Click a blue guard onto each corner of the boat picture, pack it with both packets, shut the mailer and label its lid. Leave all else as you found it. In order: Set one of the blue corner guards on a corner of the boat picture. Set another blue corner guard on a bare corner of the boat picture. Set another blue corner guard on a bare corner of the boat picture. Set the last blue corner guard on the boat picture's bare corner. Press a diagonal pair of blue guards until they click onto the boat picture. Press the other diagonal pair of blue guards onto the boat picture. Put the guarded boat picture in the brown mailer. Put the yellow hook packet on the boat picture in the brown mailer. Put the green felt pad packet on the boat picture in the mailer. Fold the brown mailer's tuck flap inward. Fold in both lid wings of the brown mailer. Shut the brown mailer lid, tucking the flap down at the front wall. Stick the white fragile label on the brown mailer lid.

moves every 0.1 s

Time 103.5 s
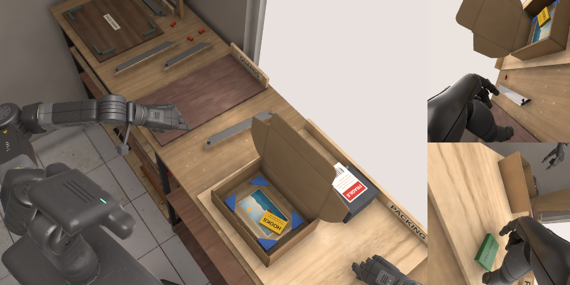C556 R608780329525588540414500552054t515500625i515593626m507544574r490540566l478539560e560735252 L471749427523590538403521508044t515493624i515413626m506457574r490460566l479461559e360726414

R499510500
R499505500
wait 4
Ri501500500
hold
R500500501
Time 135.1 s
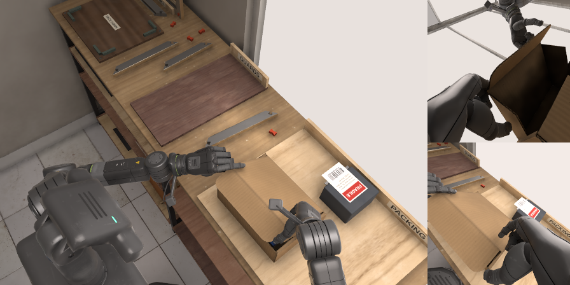C556 R544738347463593504552518583046t515505625i515588626m507543574r490540566l479540559e561725254 L516752396592534519461586533033t515486625i515420625m506457574r490460566l479461560e386770395

R488496516494514509500
R489498514496512506500
R494499507498507503500e501497509
Re501497500
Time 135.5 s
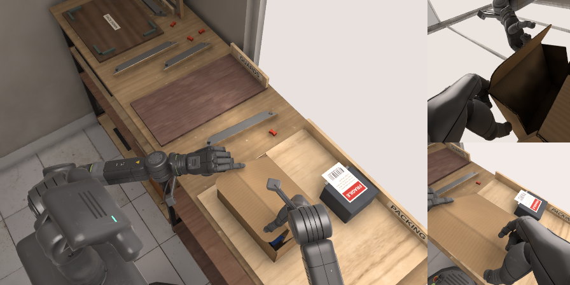C556 R540737351456590505562526574046t515505625i515588626m507543574r490540566l479540559e562723262 L515752396592534519461586533033t515486625i515420626m506457574r490460566l479461560e386770395

Li500502499
hold
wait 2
R500500500 L500499500
L500500500
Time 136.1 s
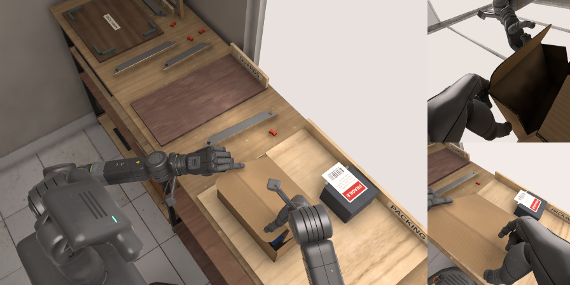C556 R540737351456590505562526574046t515505625i515588626m507543574r490540566l479540559e562723261 L516752396592534519461586533032t515486625i515421625m506457574r490460566l479461560e386770395

R500500500 Li500499500
hold
L500499500
hold
R499499501501501500500
R494501508502507500500
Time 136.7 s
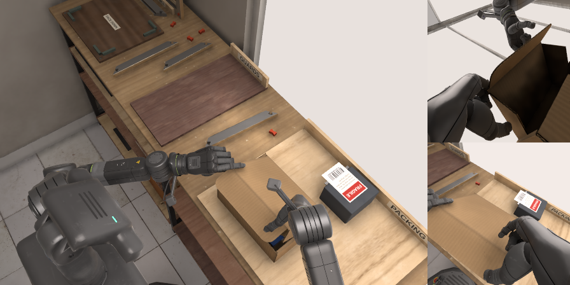C556 R540738352456590506563526573046t515505625i515588626m507543574r490540566l479540559e562723261 L516752396592534519461586533033t515486625i515420625m506457574r490460566l479461560e386770395

R488504514504513499500 L500497501t500498499
R486509510506511497500 L501488509499502502500t501491499i501508500m500500499r500500499l500500499
R488511502506506494500 L504480516499504505500t502480496i502520497m500500497r500500497l500500497
R493508498504503495500 L515484518498506509500t502470493i503530493l501500497
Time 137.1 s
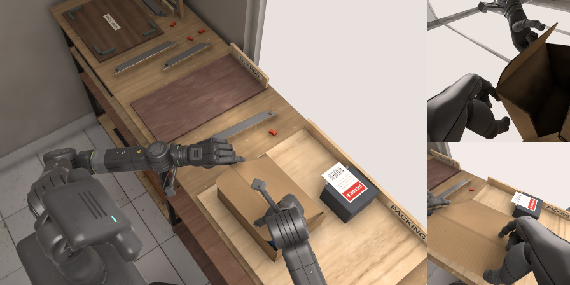C556 R535741356463591518573517566046t515505625i515589626m507543574r490540566l479540559e561725263 L517747401591539515459585534013t516473623i517434624m506457573r490460564l478461558e387763403

L526496516497507512500t499506501i499494501m500500501r500500501l500500501
Ri500499500 L532502516497508513500l500500502
L533503516497509513500l500500502
L534502516497509514500e539456528
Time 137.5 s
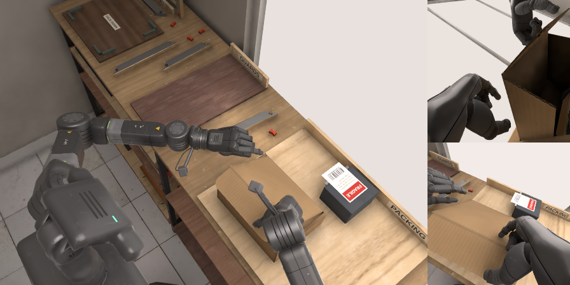C556 R535742356464591519574516566046t515505625i515589625m507543574r490540566l479540559e561726262 L530749407584555502448578535027t515482625i515423626m506457574r490460566l479461559e398744421

L536502514497509515500
Ri499499500 L538501509497510516500
L538497500496509516500
L535492487495507516500
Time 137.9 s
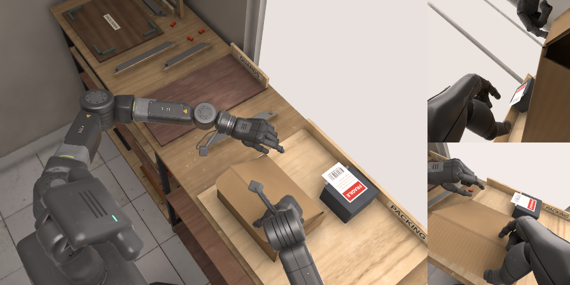C556 R535742356463591519574516566046t515505625i515588625m507543574r490540566l479540559e561726262 L545750409569572489437567539029t515484625i515423626m506457574r490460566l479461559e418727428

L532488471494505516500
L530486462494504516500
Ri500499500 L531487459495504517500
L534493462495503517500
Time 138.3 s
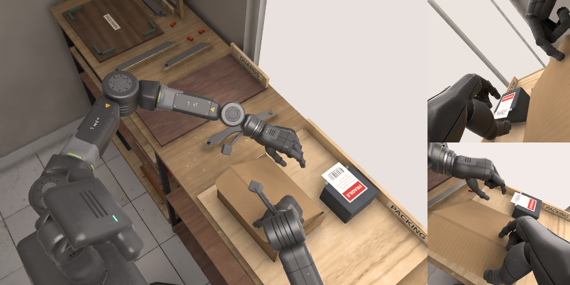C556 R535742356463591519574516566046t515505625i515589625m507543574r490540566l479540559e561726262 L557746394549584478425554538029t515484625i515423626m506457574r490460566l479461559e438708427

L540503469495501517500e559478474
L542513477496501517500
L543521483497500517500
L537525486498500514500
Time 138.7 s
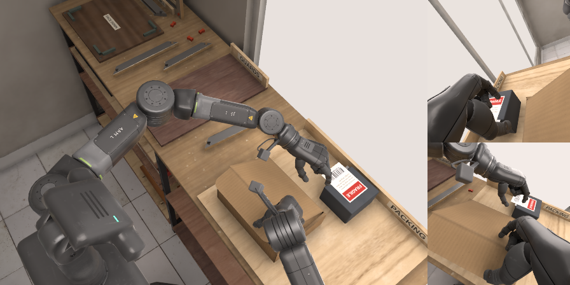C556 R535742356463591519574516566046t515505625i515588625m507543574r490540566l479540559e561726262 L574753385527592473414536536029t515484625i515423626m506457574r490460566l479461559e462703414

L521531490499500509500
L506533493500500504500
L498529497500499501500
L497520499
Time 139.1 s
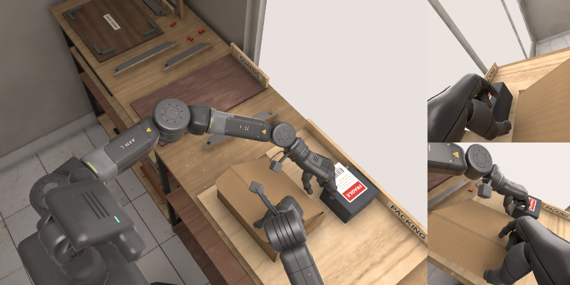C556 R535742356463591519574516566046t515505625i515588625m507543574r490540566l479540559e561726262 L577766382522594472412531536029t515484625i515423626m506457574r490460566l479461559e471710406

L497511500
hold
L499499500500500500500
hold
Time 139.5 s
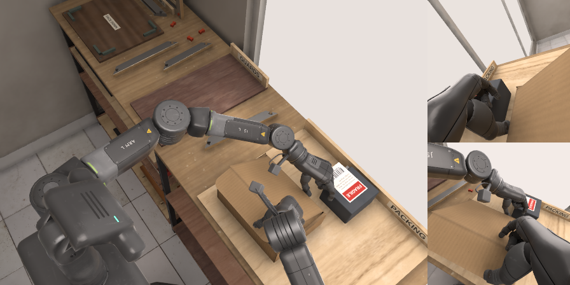C556 R535742356463591519574516566046t515505625i515588625m507543574r490540566l479540559e561726262 L577768382522594472412531536029t515484625i515423626m506457574r490460566l479461559e471712406

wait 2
Ri501499500
L498498500
R497499500
hold
L498498500
hold
Ri500498500
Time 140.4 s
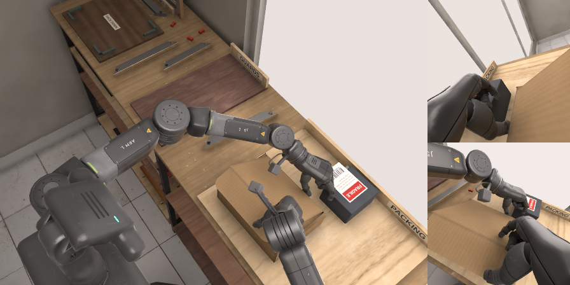C556 R535742356463591519574516566046t515505625i515589625m507543574r490540566l479540559e561726262 L577768382522594472412531536029t515484625i515423626m506457574r490460566l479461559e471712406

hold
R499504501503502497500 L497499499
R501511504508505492500i499498500 L495499499500499500500
R503515506509506489500 L494499499
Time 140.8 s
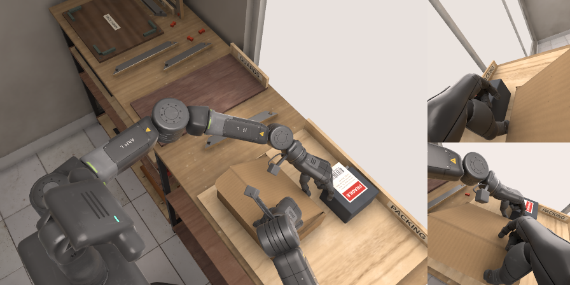C556 R536745357471592527577506563046t515505624i515587625m507543574r490540566l479540559e561728261 L576767382522594472412531535028t514482625i515423626m506457574r490460566l479461559e470711407

R505516507508505488500 Lt501501500
R507515508506504490500 Lt502502500
R509515509504503492500i500501500 L499500499500500500500t503503500
R510515509502503493500t501505500
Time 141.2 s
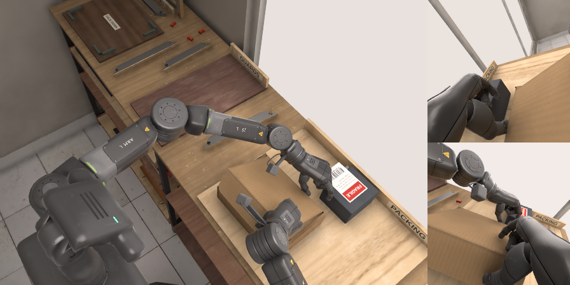C556 R540751360484593535580491559052t514499624i515587625m507543574r490540566l479540559e559733260 L576767382522594473412531535027t513482624i515423626m506457574r490460566l479461559e470711408

R512514510501502494500t501508500r501500500 Lt504504500
R509511508501502496500t501507501i500496500
Rt501510501i501492500m500500498r500500499l500500499
Rt501510501i501491500m500500497r500500497l500500497 Lt505504500
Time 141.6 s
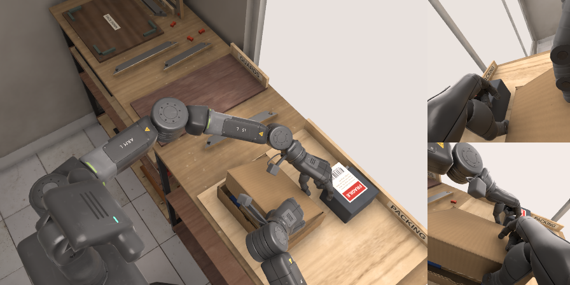C556 R543754362489593536581487558050t514499624i515584625m507544573r490540565l479540559e559735261 L576767382522594473412531535028t514483624i515423626m506457574r490460566l479461559e470711407

Rt501509501i501496500m500500497
Rt501507501i500499500m500500497r500500497
Rt501506501m500500497r500501498l500501498 Lt504504501
R499502500501500499500t501505501i499500500l500500499
R499508499505501497500m499500500r500501500 Lt505505501
